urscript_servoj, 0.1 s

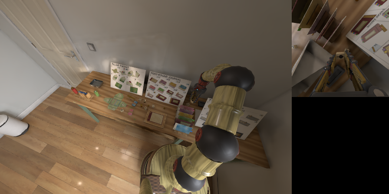R joints 24 25 30 77 -4 51 45, 592 -267 144, -8 -2 -100, 92 39 -8, 30. Torso joints 265. Base. Camera 52 189 928, 58 1 -81, 1 -100 0
servoj([0.4242, 0.4380, 0.5245, 1.3519, -0.0620, 0.8889, 0.7823])
rq_move(198)
set_torso([0.265])
set_base([0.000, 0.000, 0.0000])

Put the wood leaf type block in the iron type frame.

servoj([0.4930, 0.5623, 0.4848, 1.2278, -0.0641, 0.9408, 0.9957])
rq_move(204)
set_base([0.000, 0.000, 0.0005])
